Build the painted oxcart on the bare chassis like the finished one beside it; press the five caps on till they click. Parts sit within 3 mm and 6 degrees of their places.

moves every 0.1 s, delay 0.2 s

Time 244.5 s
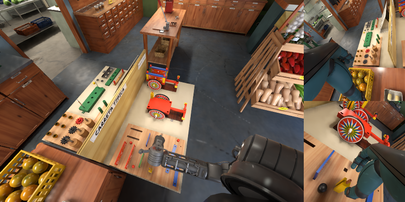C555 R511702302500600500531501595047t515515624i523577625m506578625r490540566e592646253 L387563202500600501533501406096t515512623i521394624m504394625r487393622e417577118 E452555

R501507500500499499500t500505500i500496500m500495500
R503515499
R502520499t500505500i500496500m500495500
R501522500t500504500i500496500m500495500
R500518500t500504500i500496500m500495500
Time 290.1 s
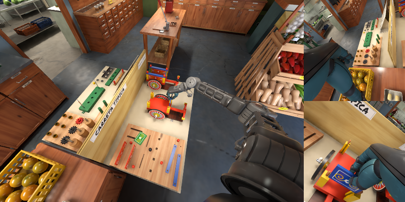C555 R541677384496600501404496528001t514539624i523555625m506555625r490543556e616610308 L387564202500600501533501406096t515512623i521394624m504394625r487393622e418577118 E452555

hold
R500500500500500500500
R500501500
R500508500t500517494e498501501
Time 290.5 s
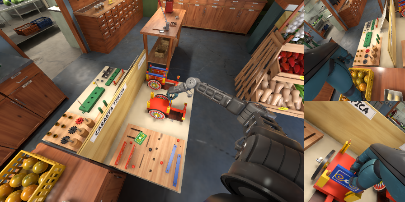C555 R541677384495600501404495528001t514539624i523555625m506555625r490543556e616610307 L387564202500600501533501406096t515512623i521394624m504394625r487393622e418577118 E452555

R500517500e495506500
R499523500e491511499
R499525500
R500523500
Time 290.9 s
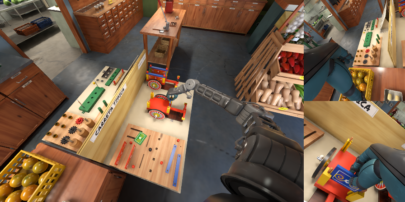C555 R541682384495600501404495528001t514539624i523554625m506555625r490543556e615611308 L387564202500600501533501406096t515512623i521394624m504394625r487393622e418577118 E452555

R501519500
R500513501
R500508500
R500504500
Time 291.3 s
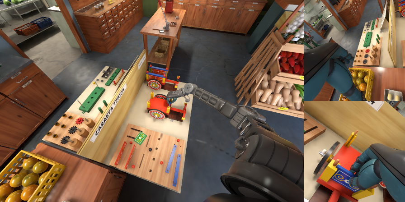C555 R541692384495600501404495528001t514539624i523555625m506555625r490543556e610617307 L387564202500600501533501406096t515512623i521394624m504394625r487393622e418577118 E452555

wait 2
Rt500513495i499493498m500493497
Rt500505499i500498499m500498499
Rt500499500i500501500m500501500
Rt500497500i500503500m500503500
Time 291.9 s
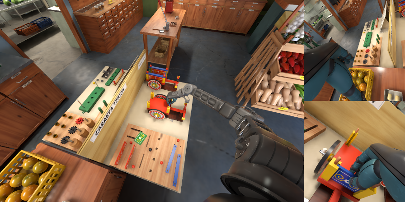C555 R541693384495600501404495528001t514538624i523555625m506555625r490543556e609618306 L387564202500600501533501406096t515512623i521394624m504394625r487393622e418577118 E452555

Rt500495500i500505500m500505500
Rt501483500i500516500m500518500r500498504
Rt501473500i500525500m500523500r500497506
Rt501466499i500534500m500532500r500497507
Ri500526500m500525500r500499506
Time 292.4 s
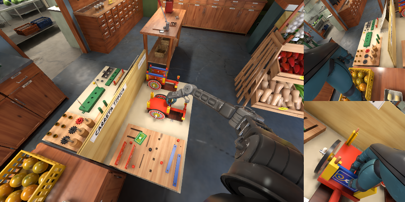C555 R541693384496600501404495528024t514527625i523566625m506567625r490541558e609618306 L387564202500600501533501406096t515512623i521394624m504394625r487393622e418577118 E452555

Rt500486499
Rt500495500
Rr500501501
hold
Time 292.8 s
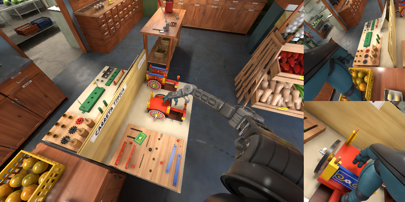C555 R541693384495600501404495528082t515498624i523596626m506596626r490540565e609618306 L387564202500600501533501406096t515512623i521394624m504394625r487393622e418577118 E452555

hold
R500497500
R500486500
R496475498500501500500
R478478491500502500500
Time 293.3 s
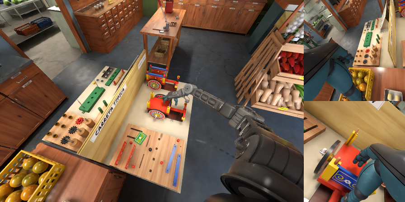C555 R541692384495600501404495528084t515497624i523596626m506596625r490540566e610618306 L387564201500600501533501406096t515512623i521394624m504394625r487393622e418577118 E452555

R459487482500503499500
R448494476499504499500
R446497475500504500500
R446500471500504500500
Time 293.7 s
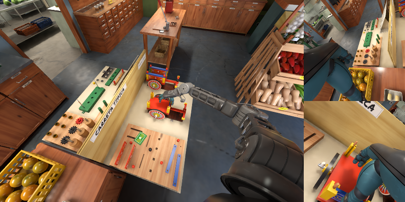C555 R526684377497600501405497532084t515497624i523596626m506596625r490540566e611615308 L387564202500600501533501406096t515512623i521394624m504394625r487393622e418577118 E452555

R448500466499505499500
R452499463499506499500
R455501460500506500500
R459506457500505500500
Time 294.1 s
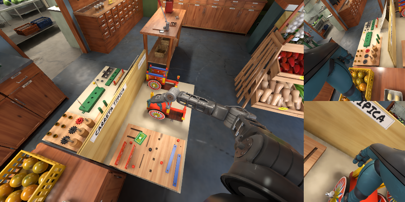C555 R506684365498600501408498538084t515497624i523596626m506596625r490541566e604620309 L387564202500600501533501406096t515512623i521394624m504394625r487393622e418577118 E452555

R463513456500505499500
R469522456500506499500
R476531455500506499500
R483539457500505499500
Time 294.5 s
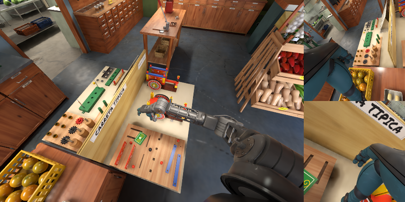C555 R489688347499600501411499546084t515497624i523596626m506596625r490541566e595630302 L387564202500600501533501406096t515512623i521394624m504394625r487393622e418577118 E452555

R488543461500504499500
R491544465500504500500
R492543470500503500500
R495537481500502499500
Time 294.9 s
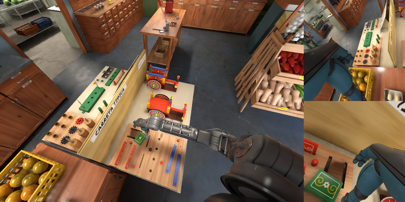C555 R482705329500600501415500552084t515497624i523596626m506596625r490541566e588641289 L387564202500600501533501406096t515512623i521394624m504394625r487393622e418577118 E452555

R498528493
R500515500500501500500
R501505501
hold
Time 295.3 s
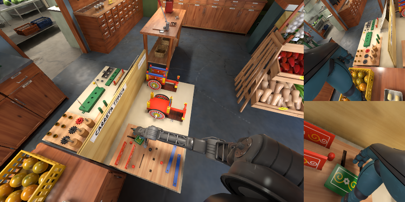C555 R480720322501600500416501555084t515497624i523596626m506596625r490541566e582646280 L387564202500600501533501406096t515512623i521394624m504394625r487393622e418577118 E452555

hold
R500500500
R500502500
R500505500
R500506501
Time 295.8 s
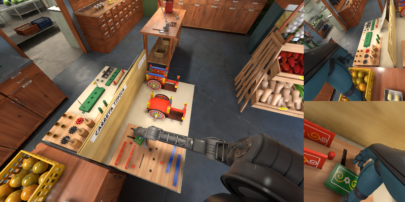C555 R480720322501600500417500555084t515497624i523596626m506596625r490541566e582646280 L387564202500600501533501406096t515512623i521394624m504394625r487393622e418577118 E452555

R499505501
R500505500
R500506499
R500506500
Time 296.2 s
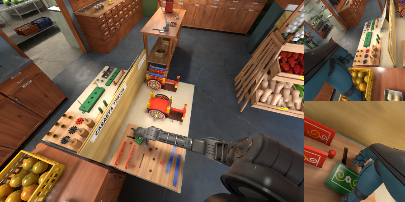C555 R480722322501600500417500555084t515497624i523596626m506596625r490541566e581646280 L387564202500600501533501406096t515512623i521394624m504394625r487393622e418577118 E452555

R500506500
R500506500
R500506500
R500505501
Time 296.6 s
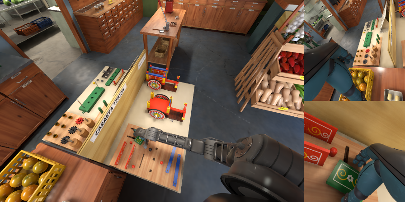C555 R480725322501600500417500555084t515497624i523596626m506596625r490541566e580646279 L387564202500600501533501406096t515512623i521394624m504394625r487393622e418577118 E452555

R501506500
R500500500m500501500
R501499499
hold
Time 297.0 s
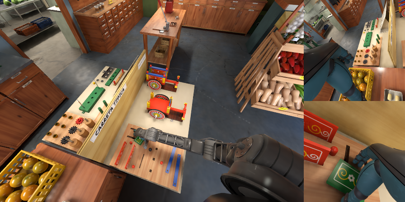C555 R480726322500600501416500555083t515497624i523596626m506595625r490541566e579646279 L387564202500600501533501406096t515512623i521394624m504394625r487393622e418577118 E452555

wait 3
R501500500t500505500i500496500m500495500
R501500499500501500500i500490500
Rt500505500i500496500m500495500
Rt500505500i500497500m500495500
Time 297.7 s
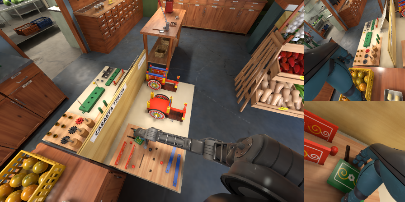C555 R480726322501600500417500555082t515498624i523595626m506596625r490541566e580646279 L387564202500600501533501406096t515512623i521394624m504394625r487393622e418577118 E452555

Rt500502500i500501500m500499500
Rt500504500i500498500m500498500r500500499
Rt500502500i500497500m500498500r500500501
Rt500504500i500499500r500500499
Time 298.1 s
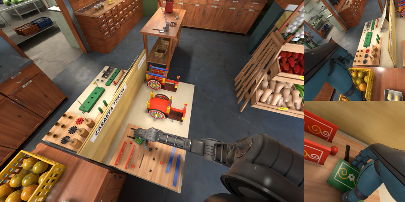C555 R480726322501600500417500556068t515506624i523588626m506589625r490541565e580646279 L387564202500600501533501406096t515512623i521394624m504394625r487393622e418577118 E452555

R502500500t499500500i500501500m501500500r500500501
R508499500500503500500t500505500i500499500m500498500r500500499
R515499500500506500500t500499500m500499500r500500501
R519500499500508500500
R520500499500509500500t500498500
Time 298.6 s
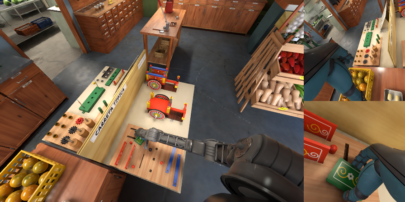C555 R483726322501600500420500559063t515509624i523588626m506587625r490540565e582646277 L387564202500600501533501406096t515512623i521394624m504394625r487393622e418577118 E452555

R520500499500509500500
R520500500500509500500
R521501500500509500500
R520501499500509500500
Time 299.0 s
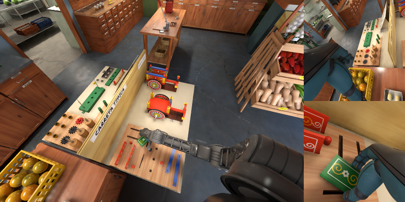C555 R491726322500600500427500568065t515507624i523587626m506587625r490541566e586647271 L387564202500600501533501406096t515512623i521394624m504394625r487393622e418577118 E452555

R520500499500509500500
R520500499500510499500
R521501499500511499500
R520500499500511500500
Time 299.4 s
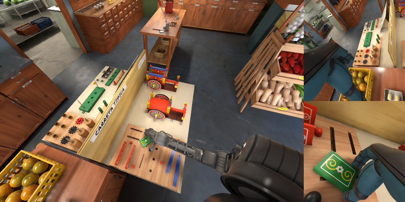C555 R501726321501600500439501579065t515507624i523587626m506587625r490541566e591646262 L387564202500600501533501406096t515512623i521394624m504394625r487393622e418577118 E452555

R520500500500512500500
R518500501500512500500e504498488
R516501500500513500500e507497496
R517500501501513499500e508497499
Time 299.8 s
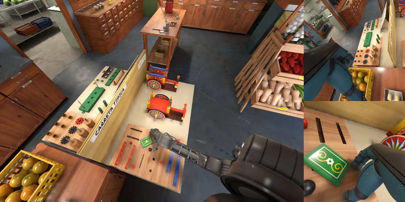C555 R509726321500600499454501589065t515507624i523587626m506587625r490541566e593646254 L387564201500600501533501406096t515512623i521394624m504394625r487393622e418577118 E452555

R516500499500513499500e506498497
R516500500500513500500e503499493
R516500500500513500500e504498494
R516500499500513500500e505498496
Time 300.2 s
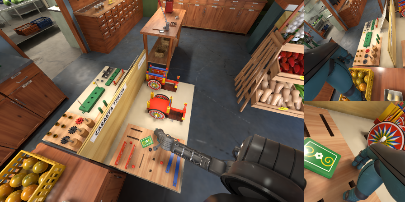C555 R516726321501600500470501595065t515507624i523587626m506587625r490541566e596645254 L387564202500600501533501406096t515512623i521394624m504394625r487393622e418577118 E452555

R516500500500513500500e504498495
R517500499500513500500e504498496
R517500498500513499500e505497499
R517500500500512499500e504498498
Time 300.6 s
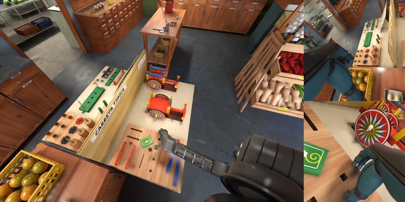C555 R523726321500600500489500599065t515507624i523587626m506587625r490541566e597644251 L387564202500600501533501406096t515512623i521394624m504394625r487393622e418577118 E452555

R516501502500512500500e504499500
R516501503500513500500e504499504
R517500505500513500500e502499501
R517500506500513500500e498500497
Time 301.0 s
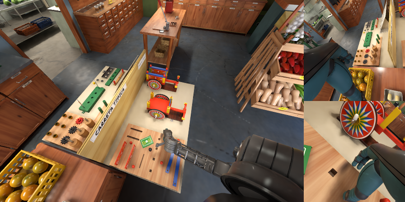C555 R530726321500600500508500600065t515507624i523587626m506587625r490541566e599643251 L387564202500600501533501406096t515512623i521394624m504394625r487393622e418577118 E452555

R515500506500512500500
R513500506500510499500
R507500503500506499500
R502500501500502500500
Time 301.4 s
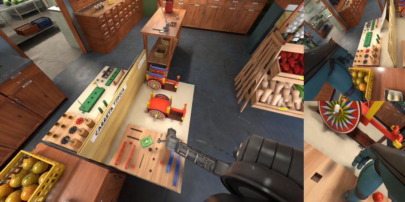C555 R537726324500600500527500596065t515507624i523587626m506587625r490541566e599643250 L387564202500600501533501406096t515512623i521394624m504394625r487393622e418577118 E452555

hold
hold
Rt500492500i500507500m500507500
hold
Rm500506500
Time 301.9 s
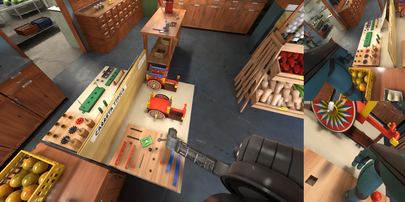C555 R538726324500600500530500595065t515507624i523587626m506587625r490541566e599643249 L387564202500600501533501406096t515512623i521394624m504394625r487393622e418577118 E452555

hold
hold
hold
R500498500
R500491500
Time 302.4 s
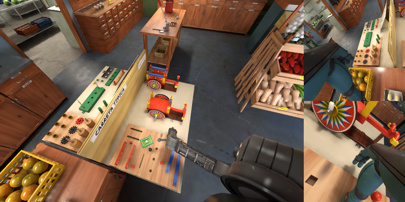C555 R538726324500600500530500595080t515499624i523594626m506594625r490541566e599643249 L387564202500600501533501406096t515512623i521394624m504394625r487393622e418577118 E452555

R501483500
R501476500
R500473500
R500475500
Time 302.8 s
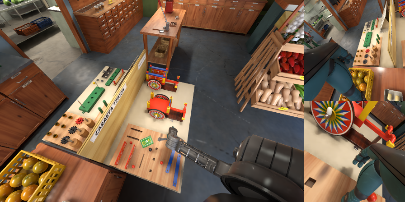C555 R538721324500600500530500595080t515499624i523594626m506594625r490541566e600643249 L387564202500600501533501406096t515512623i521394624m504394625r487393622e418577118 E452555

R500481501
R500490500
R500497500
hold
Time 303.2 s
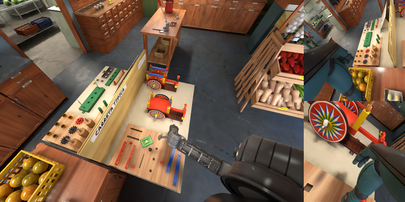C555 R538711324500600500530500595080t515499624i523594626m506594625r490541566e602641247 L387564202500600501533501406096t515512623i521394624m504394625r487393622e418577118 E452555

hold
R492493495500496500500t500507500i500494500m500493500e503499503
R483487489500492500500t500512500i500490500m500488500e504499504
R468493480500485500500i500490500m500488500e500501504
R455504472500478500500t500511500i500490500m500490500e495503506
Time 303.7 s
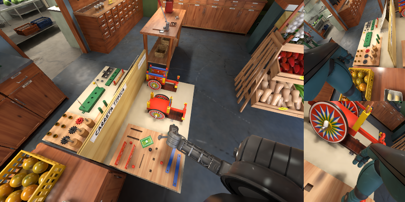C555 R537710324500600500528500596078t515500625i523593626m506593625r490541566e603641248 L387564202500600501533501406096t515512623i521394624m504394625r487393622e418577118 E452555

R449510468500474500500t500503500i500496500m500495500e492504510
R448510468500473500500t500503500i500496500m500497500e490506513
R449510469500474501500t500498500i500499500m500499500
R453511471500477501500t500503500i500497500m500498500r500500499
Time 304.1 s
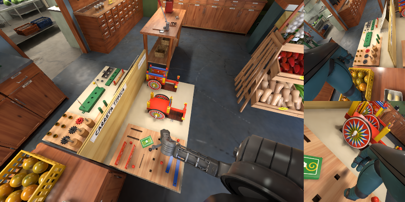C555 R517711311501600500493500600052t515513625i523580626m506579625r490541566e600643252 L387564201500600501533501406096t515512623i521394624m504394625r487393622e418577118 E452555

R468515480499484501500i500498500m500499500r500499500
R484519489499490501500t500504500i500498500m500498500r500500499
R495513496t500501500i500500499m500501500r500500501
R499505499500499500500m500501500
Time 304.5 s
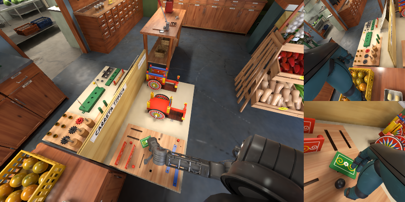C555 R501715301501600500466500594048t515515625i523578626m506577625r490540566e595645255 L387564201500600501533501406096t515512623i521394624m504394625r487393622e418577118 E452555

Ri500501500
hold
Rt500505500i500495500m500495500r500500499
R502503499
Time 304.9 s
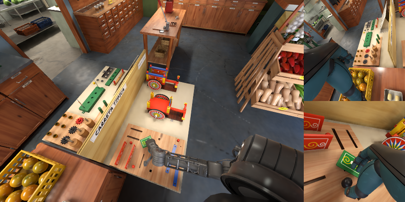C555 R499719300500600500462500593047t515516625i523578625m506578625r490540567e594646255 L387564202500600501533501406096t515512623i521394624m504394625r487393622e418577118 E452555

R503506498t500505500i500495500m500495500
R502510499t500505500i500496500m500495500
R501512500t500505500i500496500m500495500
R500511500t500505500i500495500m500495500
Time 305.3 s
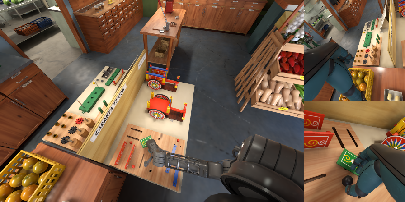C555 R500721300500600500462500593036t515521625i523572625m506572625r490540566e594645255 L387564202500600501533501406096t515512623i521394624m504394625r487393622e418577118 E452555

R500508500t500505500i500496500m500495500
R500505500t500505500i500496500m500495500
Rt500505500i500495500m500495500
Rt500505500m500495500
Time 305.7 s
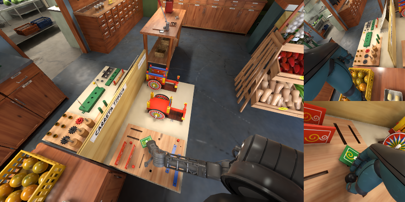C555 R500725299500600500462500593024t515527625i523567625m506566625r490540566e593646255 L387564202500600501533501406096t515512623i521394624m504394625r487393622e418577118 E452555

R499500500t500503500i500495500m500495500
Ri500499500m500499500
Rt501510497i500496499m500497498r500500499
Rt502519494i499493498m500494497r500500497
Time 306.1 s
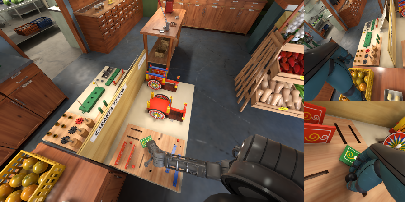C555 R500725300500600500462500593019t515528625i524564626m506562626r490540566e593646255 L387564202500600501533501406096t515512623i521394624m504394625r487393622e418577118 E452555

Rt502523491i498489496m500490495
R501498501t501521492r500500497
R503487503500499501500i498488496m499489496r500500497e509497506
R508474508500497500500t501520493
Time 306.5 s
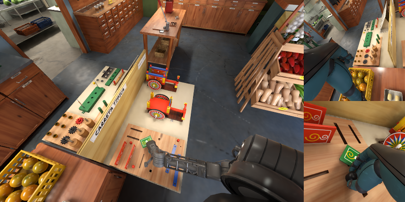C555 R500725300500600500462500593016t516532624i524564625m506562625r490540563e593646255 L387564202500600501533501406096t515512623i521394624m504394625r487393622e418577118 E452555

R521470520500495500500r500500497
R532472532500493500500
R539472540500491500500r500501497e543473538
R539472541500489500500e544465544
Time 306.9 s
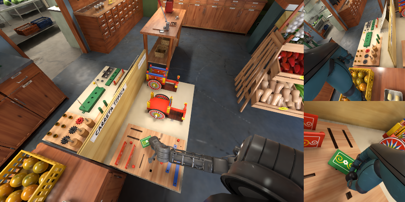C555 R508713308500600500456500590015t515532624i524564625m505561625r490540559e605641262 L387564201500600501533501406096t515512623i521394624m504394625r487393622e418577118 E452555

R540472540500488500500e542457545
R539472540500488500500r500501498e538449545
R539472540500488499500e533442545
R540474541500488499500e528434544
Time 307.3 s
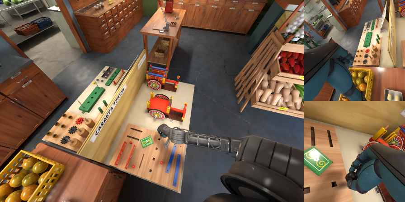C555 R525701325500600500441500581015t515532624i524564625m505561625r490542557e623622282 L387564201500600501533501406096t515512623i521394624m504394625r487393622e418577117 E452555

R542477541500488500500
R540480541500488500500e514438529
R533486534500490500500e507458516
R527492528500493500500e504472509
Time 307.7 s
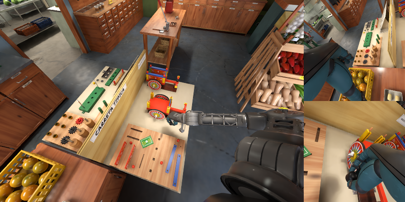C555 R543691343501600500427500568015t515532624i524564625m505561625r490542556e632594298 L387564202500600501533501405096t515512623i521394624m504394625r487393622e418577117 E452555

R525495525500494499500e502481506
R525496525500494499500e502492500
R525499525500494500500e502499497
R526501525500494500500e501501498
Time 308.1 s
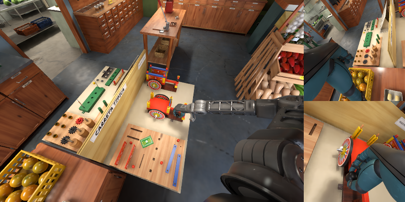C555 R552688353501600500421501561015t515532624i524564625m505561625r490542556e633586301 L387564202500600501533501406096t515512623i521394624m504394625r487393622e418577117 E452555

R527502527500493500500e500505498
R530507531500493499500e499523491
R531513532500493500500 Le499502502
R522519523500494501500
